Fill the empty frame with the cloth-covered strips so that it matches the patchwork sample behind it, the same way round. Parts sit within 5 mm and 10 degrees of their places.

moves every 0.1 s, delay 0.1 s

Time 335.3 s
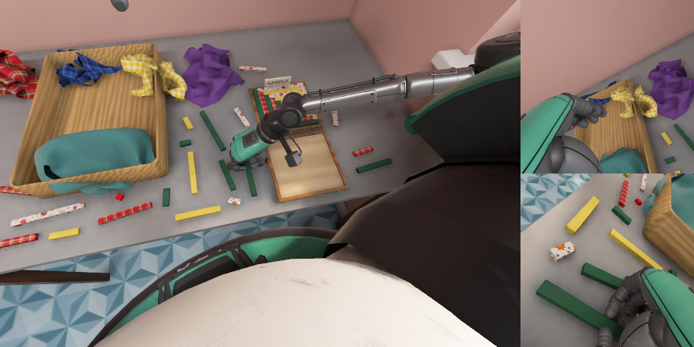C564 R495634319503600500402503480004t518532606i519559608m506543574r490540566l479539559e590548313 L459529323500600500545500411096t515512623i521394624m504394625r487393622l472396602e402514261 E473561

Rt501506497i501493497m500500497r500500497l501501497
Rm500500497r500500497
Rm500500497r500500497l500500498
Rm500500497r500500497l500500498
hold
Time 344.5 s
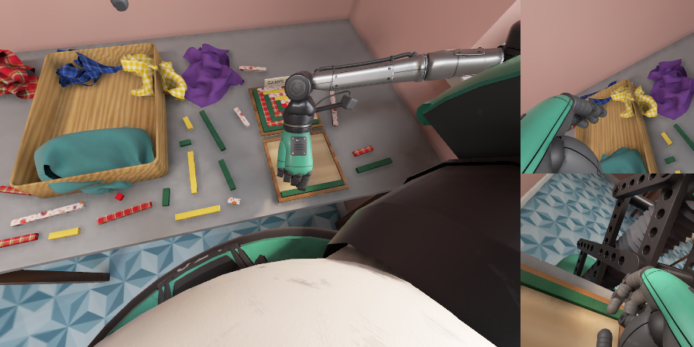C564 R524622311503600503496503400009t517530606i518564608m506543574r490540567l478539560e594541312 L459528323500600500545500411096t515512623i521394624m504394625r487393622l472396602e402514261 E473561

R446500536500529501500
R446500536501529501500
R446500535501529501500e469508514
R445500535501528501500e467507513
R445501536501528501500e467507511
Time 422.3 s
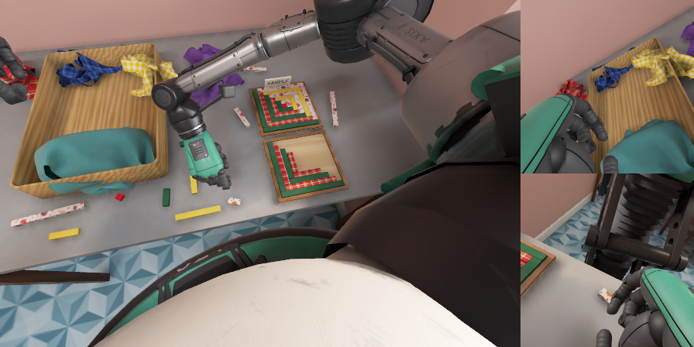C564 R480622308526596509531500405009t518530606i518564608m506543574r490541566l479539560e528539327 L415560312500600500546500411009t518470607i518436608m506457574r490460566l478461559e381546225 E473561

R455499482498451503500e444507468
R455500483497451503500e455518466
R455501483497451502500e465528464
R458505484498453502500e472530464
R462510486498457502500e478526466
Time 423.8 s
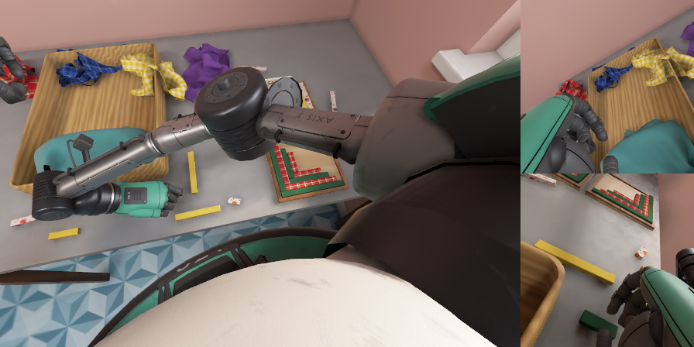C564 R443631296497598519599501513009t518530606i518564608m506543574r490541566l479539560e494556298 L415559312500600500546500411009t518470607i518436608m506457574r490460566l478461559e381546225 E473561

R501507501t500503500i500497500e504509498
R500504500t500505500i501495500e502507498
R500502500i501495500e502506498
Ri501495500
Rt500498499i500499499
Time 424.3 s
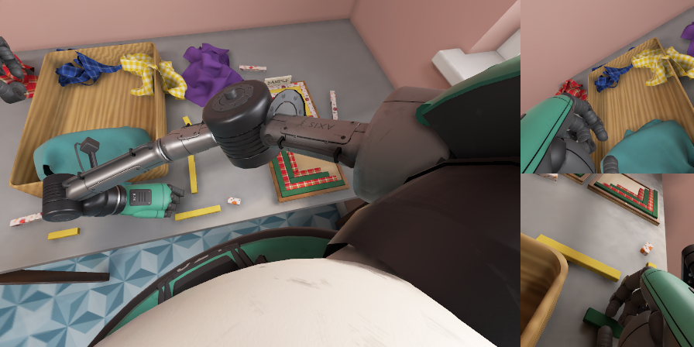C564 R443633296495598519599502513003t518533607i518560608m506543574r490541566l479539560e496560297 L415559311500600500546500411009t518470607i518436608m506457574r490460566l478461559e381545225 E473561

Rt500501498i500497498m500501499r500500499l500500499
Rt501504497i501496497m500500497r500500497l501500497
Rt501505498i501495498m500500497
Rt501506497i501494497m500500497r500500497l501500497
Rm500500497r500500497l500500497
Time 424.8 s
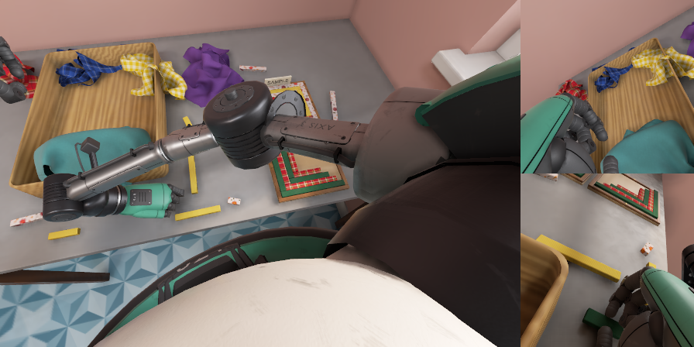C564 R443634296495598519599502513003t518533606i519559608m506543571r490540563l479539557e496560297 L415559311500600500546500411009t518470607i518436608m506457574r490460566l478461559e381545225 E473561

R500497500m500500497
R502492500500501500500t500506497m500500497r500500497l500500498
R507481502500503500500m500500497l500501498
R516472504500507500500m500500497r500501497l500501498
R532473509500515500500e526489534
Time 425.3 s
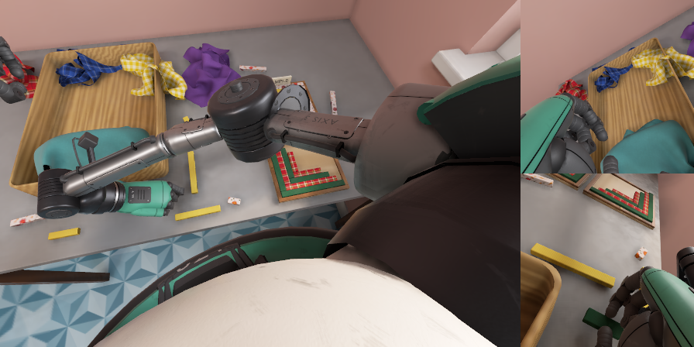C564 R445628296496598519599503510003t518533606i518559608m507543566r491540559l479540553e498559299 L415559311500600500546500411009t518470607i518436608m506457574r490460566l478461559e381545225 E473561

R548480513500523500500m500501497r499501498l500501498e537487540
R558489517500527499500e544482543
R561496517499529499500e547476540
R563500517499530499500m500501499r500501499l500501499e550473536
R562499517499530499500e555475530
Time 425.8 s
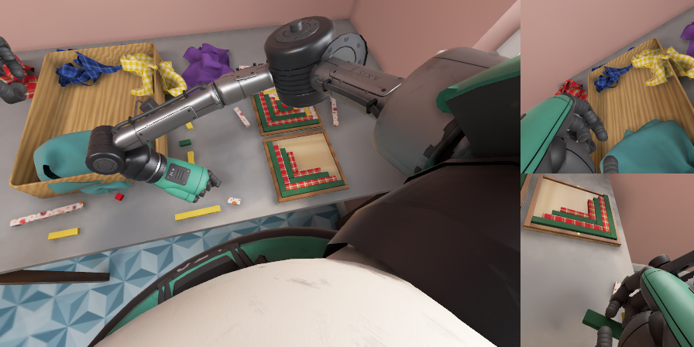C564 R470621303503598520595504470004t518533606i518559608m507544563r490541557l478541551e516552318 L415559311500600500546500411009t518470607i518436608m506457574r490460566l478461559e381546225 E473561

R562500517499530499500e561484522
R562500517499529499500e567491514
R563500517499529499500e571493507
R563501516499529499500e572493500
R562500516499529499500e571491493
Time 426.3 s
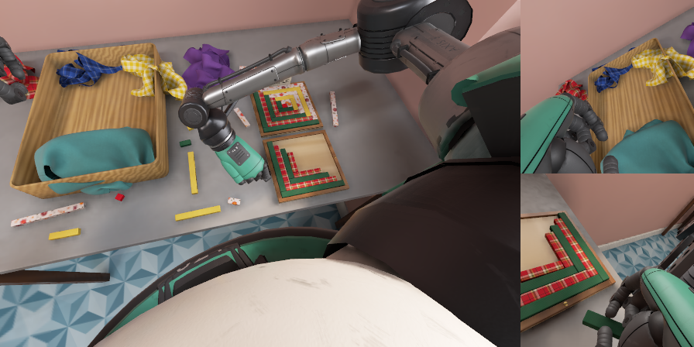C564 R499621311511598516572503431004t518533606i518559608m507545562r490542556l478542550e548544328 L415559312500600500546500411009t518470607i518436608m506457574r490460566l478461559e381546225 E473561

R560500517499529499500e569491486
R557504516499527500500e561493481
R552509514500524500500e553496478
R539513510500518499500
R524515506500511499500
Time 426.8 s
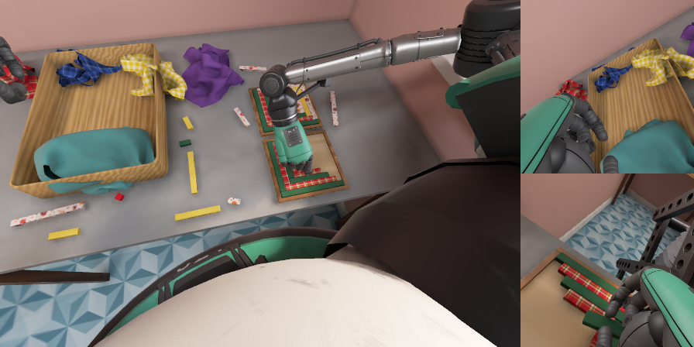C564 R531624319517598508528503404004t518533606i518559608m507545562r490542556l478542550e581540321 L415559312500600500546500411009t518470607i518436608m506457574r490460566l478461559e381545225 E473561

R510511503500505499500
hold
hold
hold
R499504498500501500500
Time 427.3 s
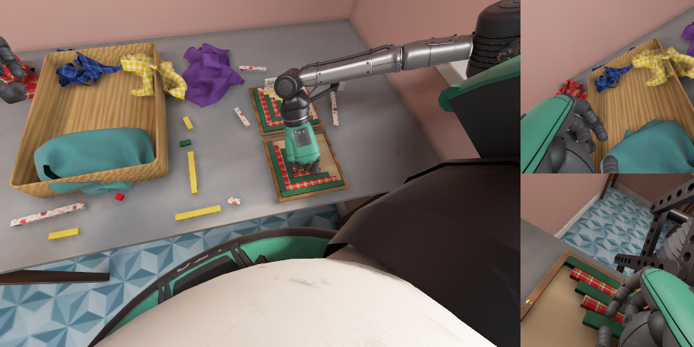C564 R536627320519598506521502402004t518533606i518559608m507545562r490542556l478542550e586540318 L415559311500600500546500411009t518470607i518436608m506457574r490460566l478461559e381545225 E473561

R499509498500503499500
R499510498
R499507499
R498503496
R497501493t500505498i501495498r500501500
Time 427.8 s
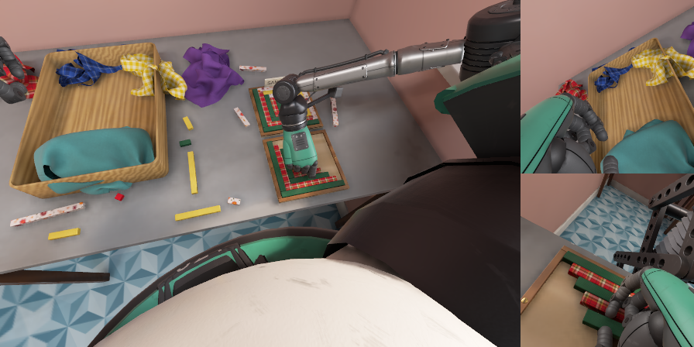C564 R535631319520598506518502402004t518533606i518559608m507545562r490542556l478542550e584542319 L415559311500600500546500411009t518470607i518436608m506457574r490460566l478461559e381545225 E473561

R497499494t500502499i500498499
Rt500499500i500501500r500499500
Ri500502500r500499500
Rt500497500i500503500
Rt500497500i499504500m500499502r500500501l500499501
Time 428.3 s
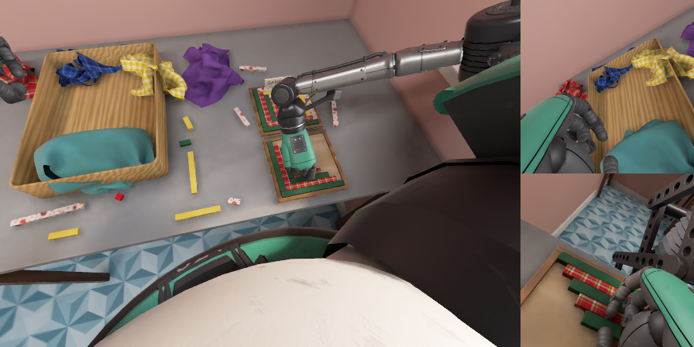C564 R534631318520598506518502402006t518532606i518561608m507545562r490542556l478542550e584542319 L415559311500600500546500411009t518470607i518436608m506457574r490460566l478461559e381545225 E473561

Rt500498500m500499505r500499502l500499503
Rm500499506r500499506l501497504
Rm500500506r500499504l501499505
R500499500m500500506
R500496500m500500505r500500502l500500502
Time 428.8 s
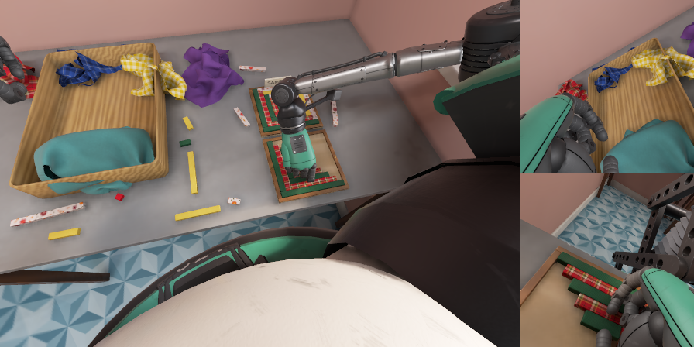C564 R534631318520598506518502402010t518529606i518564608m507544570r490541561l479539556e584542319 L415559311500600500546500411009t518470607i518436608m506457574r490460566l478461559e381545225 E473561

R499492500500502500500l500500502
R491484503500510501500r500500502
R481478506500521502500r500500502l500500502
R468481510501534502500r500500502
R459488512501543502500r500500502e499497501
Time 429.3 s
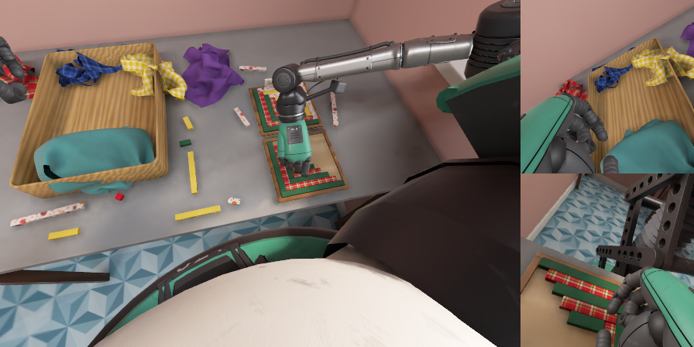C564 R529624319519598502499502400010t518529606i518564608m507544574r490541564l478539558e586541318 L415559312500600500546500411009t518470607i518436608m506457574r490460566l478461559e381545225 E473561

R454495513501548503500r500500502l501500501e499498501
R454498514502549504500
R455500513503550504500
R455500512503550503500
R454500511503550503500
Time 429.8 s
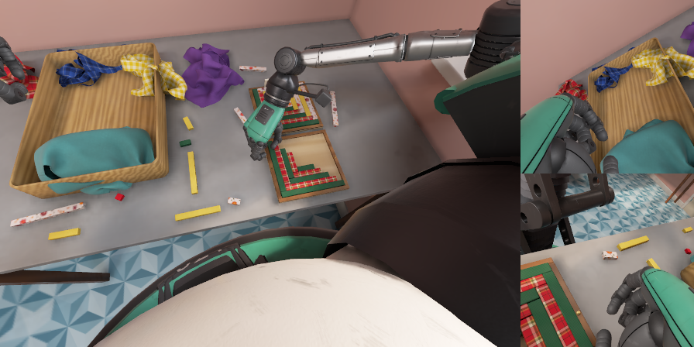C564 R506622325511599492424503435010t518529606i518564608m507544574r490541566l479539560e586540318 L415559311500600500546500411009t518470607i518436608m506457574r490460566l478461559e381546225 E473561

R455500511504548502500e499496502
R459499509504543502500e493494506
R463499507504538502500e491498506
R466499506503535501500e489510504
R466499505503534500500e486524501
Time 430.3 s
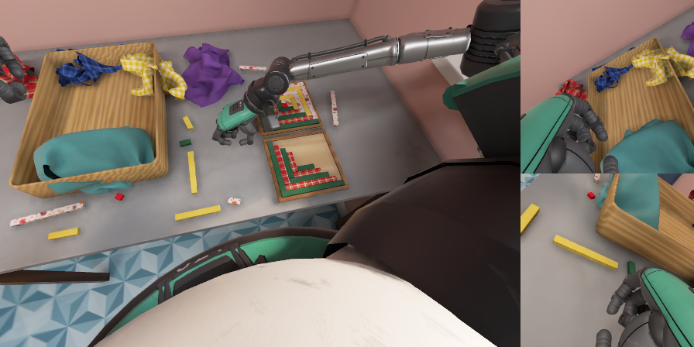C564 R487622331504600491400504500010t518529606i518564608m507544574r490541566l479539560e584539320 L415559311500600500546500411009t518470607i518436608m506457574r490460566l478461559e381545225 E473561

R465500506504535500500e482534499
R462500508504539500500e471536500
R457500511504544499500
R453502512504547498500
R454507511504546498500
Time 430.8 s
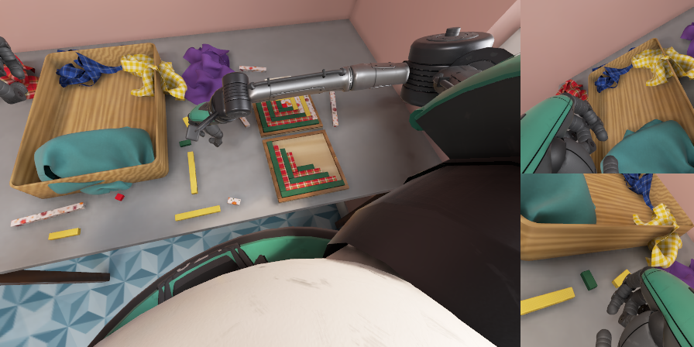C564 R466622336500600494427504568010t518529606i518564608m507544574r490541566l479539560e571554321 L415559312500600500546500411009t518470607i518436608m506457574r490460566l478461559e381546225 E473561

R461512508504540498500e435526495
R473518505503528498500
R484517503502516498500
R494510501501507499500
hold
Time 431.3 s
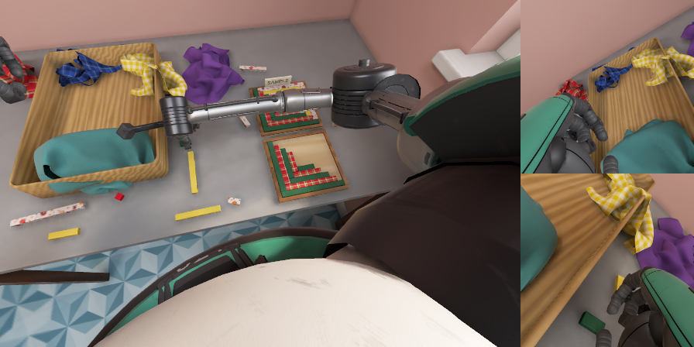C564 R451629339501600497470503595010t518529606i518564608m507544574r490541566l479539560e544566318 L415559311500600500546500411009t518470607i518436608m506457574r490460566l478461559e381545225 E473561

R501500499501500500500
hold
hold
R498506500
R496511500
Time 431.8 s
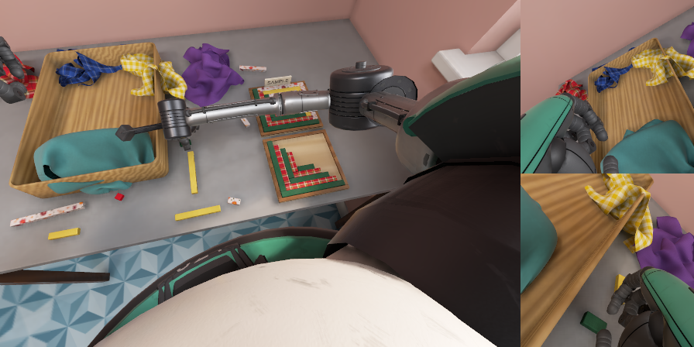C564 R451629339501600498471502596010t518529606i518564608m507544574r490541566l479539560e543567318 L415559311500600500546500411009t518470607i518436608m506457574r490460566l478461559e381545225 E473561

R496512499
R498507499t499503500i500497500
R500504500t500505500i501495500
hold
Rt500503500i500495500
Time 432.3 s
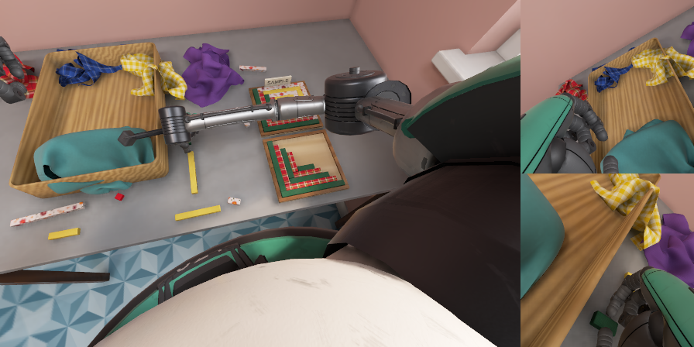C564 R450633339501600498471502596004t518533606i518561608m507544574r490541566l479539560e541568317 L415559311500600500546500411009t518470607i518436608m506457574r490460566l478461559e381545225 E473561

R500500500t500498500i500499500
Rt500500498i500497498r500500499l500500499
Rt501503497i501496497m500500497r500500497l500500497
Rt500503498i500497498
Rt500504498i501495498m500500497r500500497l500500497
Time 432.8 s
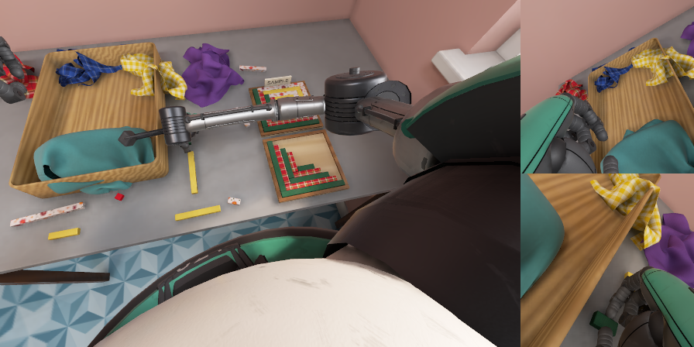C564 R450633339501600498471502596004t518533606i518559607m507544572r490541564l479539558e541568317 L415559311500600500546500411009t518470607i518436608m506457574r490460566l478461559e381545225 E473561

Rt500504498m500500497r500500497
R500496500t500505498i501493498m500500497l501501498
R501491499500499500500i501493497m500500497r500500497l501501498
R507481499500496500500
R517473498500492500500t500506497m500500497r500500497l500500498
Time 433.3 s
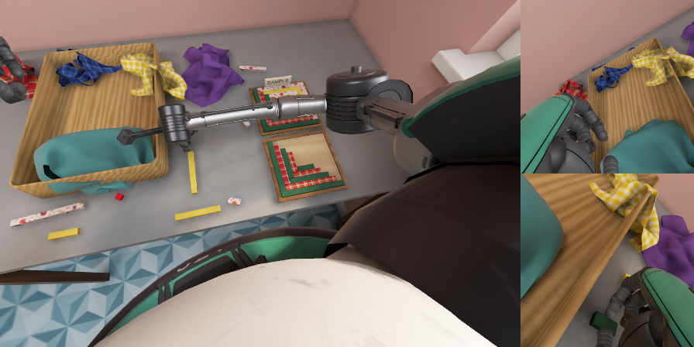C564 R451631339501600498470502595004t518533606i518559608m507544567r491540560l479540554e542568317 L415559311500600500546500411009t518470607i518436608m506457574r490460566l478461559e381545225 E473561

R534473496500483501500e548480511
R550479493500474501500m500500497r499501498l500500498e568474508
R561489491500469500500e578470499
R564496490499467500500e577468489
R564500490499467500500m500501499r500501499l500501499e572464482
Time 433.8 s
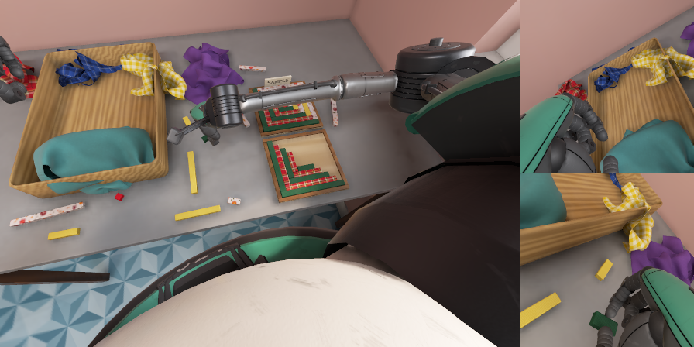C564 R472621336501600500436501577004t518533607i518559608m507544564r490541557l479540552e567558320 L415559311500600500546500411009t518470607i518436608m506457574r490460566l478461559e381546225 E473561

R563501490499467500500
R560500491499468500500
R557500492499470500500r500501499
R554500493499472500500
R550500494499474501500
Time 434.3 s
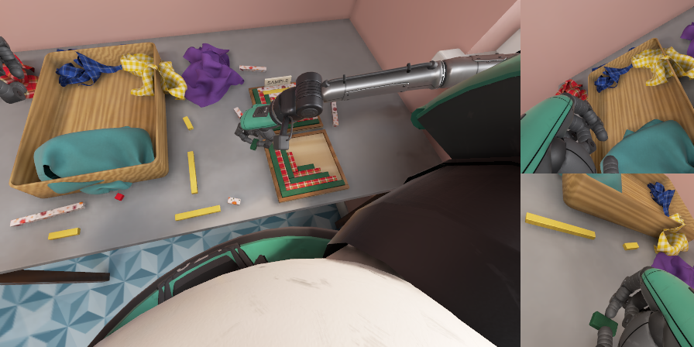C564 R502621331502600500405502531004t518533607i518559608m507545563r490542556l478541551e598540309 L415559311500600500546500411009t518470607i518436608m506457574r490460566l478461559e381545225 E473561

R548501495499475501500
R548504495500475500500
R549508494500475500500
R539513495499480500500
R526516497499486500500
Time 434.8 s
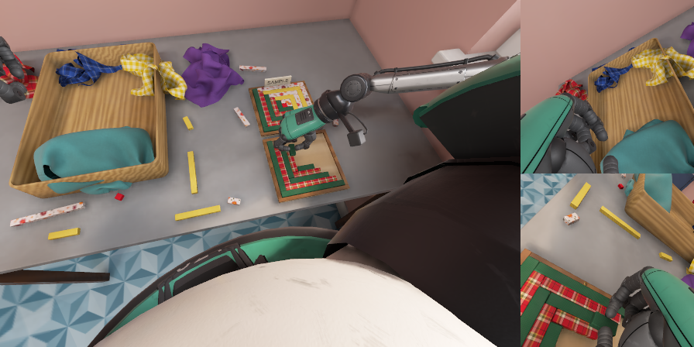C564 R527623328501600502401501488004t518533607i518559608m507545563r490543556l478541551e609531297 L415559311500600500546500411009t518470607i518436608m506457574r490460566l478461559e381545225 E473561

R513513498
hold
hold
R500499500500499500500
hold
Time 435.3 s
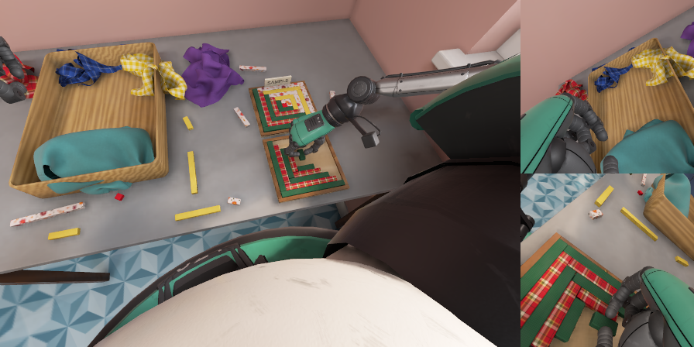C564 R531627327501600501402501479004t518533607i518559608m507545563r490543556l478541551e610531296 L415559311500600500546500411009t518470607i518436608m506457574r490460566l478461559e381545225 E473561

hold
R501505500499501499500
R501510500499502499500
R500511500499502500500
R499508499
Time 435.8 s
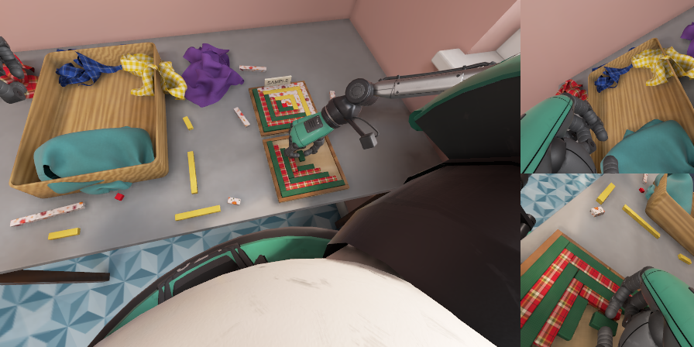C564 R531629327502600500402502480004t518533607i518559608m507545563r490543556l478541551e609532297 L415559311500600500546500411009t518470607i518436608m506457574r490460566l478461559e381545225 E473561

R496504494
R494501490t500504498i501495497
R494499491t500502499i500499500
Rt500500499i500502501
R500499500t500499499i500503501
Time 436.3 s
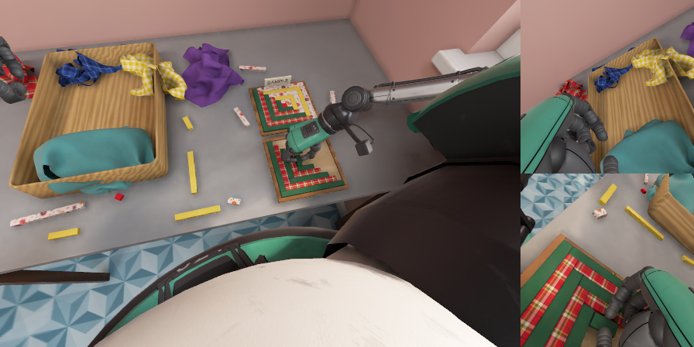C564 R529631324501600500402501480005t518532607i518558608m507545563r490543556l478541551e609532298 L415559311500600500546500411009t518470607i518436608m506457574r490460566l478461559e381545225 E473561

Rt500498500
Rt500497500i499503500
Ri499503500
Rt500499500i499503500
hold
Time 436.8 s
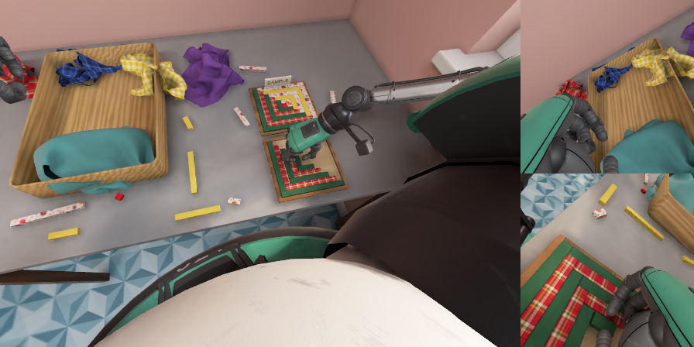C564 R530631324501600500402501480010t518529607i518563608m507545563r490543556l478541551e609532297 L415559311500600500546500411009t518470607i518436608m506457574r490460566l478461559e381545225 E473561

R499499500 L500501498501498500500
R500496500 L498504489503490496500
R500491500m500499502r500499501l500499501 L496511478506480491500
R499480500m500499505r500497503l501498503 L495528469509471487500
R497468501t500501500m500498507r500498506l500498505 L495546465510468487500
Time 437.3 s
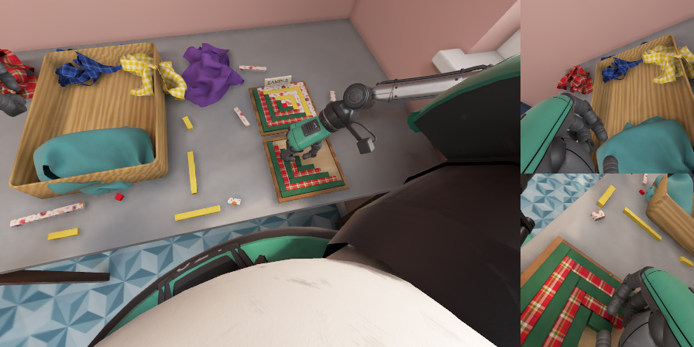C564 R529628324501600500402501480010t518529607i518564608m507544564r490542556l478541551e609532297 L414562306508600506562500421009t518470607i518436608m506457574r490460566l478461559e380547220 E473561

R493455504500501500500m500499507r500499504 L495558468510472490500
R488448507500502500500m500500506r500500503l500500502 L496562475509477493500
R481446512500503500500r500500502l501500502 L498564482507482495500
R475450516500503501500r500500502 L499565486506486496500
R469459519500504501500r500500502l500500502 L498565489505490497500
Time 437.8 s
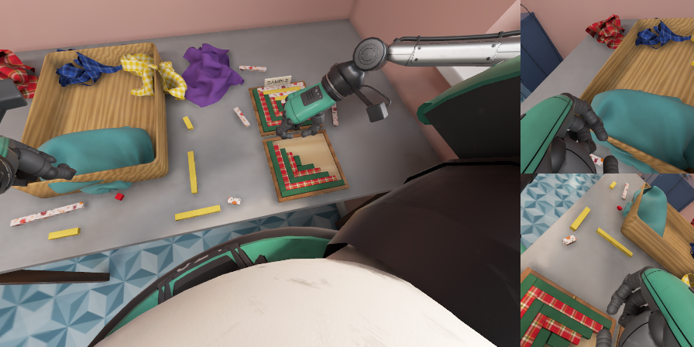C564 R524604328501600501401501483009t518530607i518564608m507543573r490540563l479539557e612527293 L412592294515595527589499454009t518470607i518436608m506457574r490460566l478461559e381552198 E473561

R466468519500504501500r500500502l500500502 L498565491503492498500
R469480517500504501500r500500502 L499563494502494499500
R476490514500503501500m499500501r500500502l500500501 L500558496502496499500e510519499
R487497508 L500545497
L500531499
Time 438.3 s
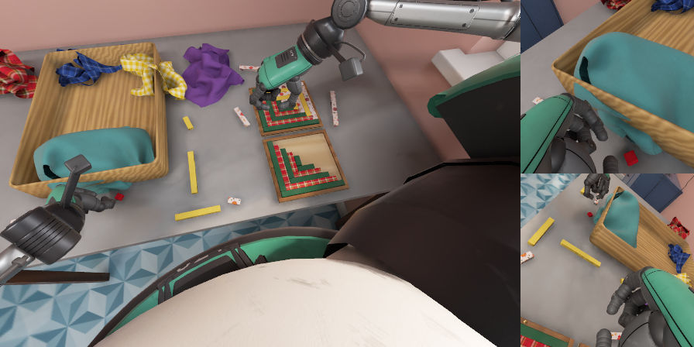C564 R509592336500600500401500489009t518530607i518564608m506543574r490540566l478539559e606530302 L412624290515593534593498464009t518470607i518436608m506457574r490460566l478461559e387561192 E473561

L501517499
hold
hold
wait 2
R500500500
L500499501
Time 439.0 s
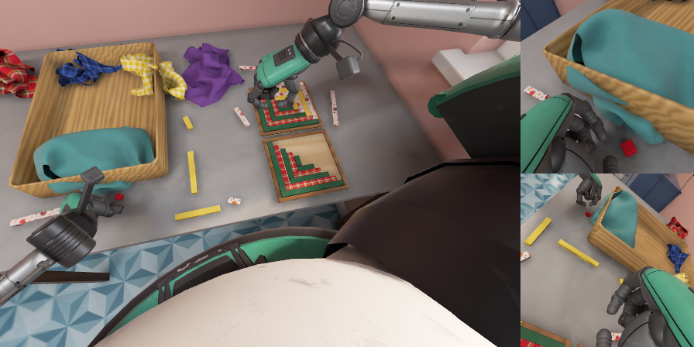C564 R509592336499600500401499489009t518530607i518564608m506543574r490540566l478539559e605530302 L412630290515593534593498464009t518470607i518436608m506457574r490460566l478461559e388564192 E473561

hold
L499499501
hold
hold
hold
L504503509500498500500
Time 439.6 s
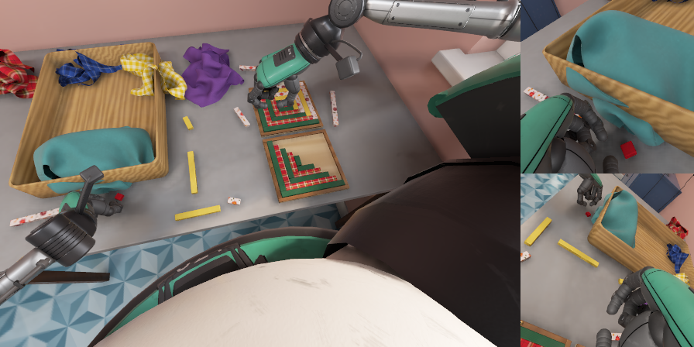C564 R509592336499600500401499489009t518530607i518564608m506543574r490540566l478539559e605530303 L412630290515593534593498464009t518470607i518436608m506457574r490460566l478461559e388564192 E473561

L507507517500497500500
L506508514
L502506506
L500505500
L500505499t500497499i500503500
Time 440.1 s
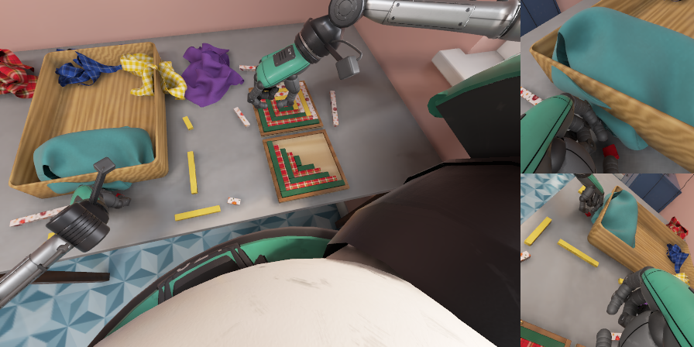C564 R509593336499600500401499489009t518530607i518564608m506543574r490540566l478539559e605530302 L414633295514593534594498467009t518470607i518436608m506457574r490460566l478461559e391569197 E473561

L500504499t500495499i500505500
L500502500t500495500
Li501505500
Lt500502500i500501500
Lt500500498i500503498m500500499r500500499
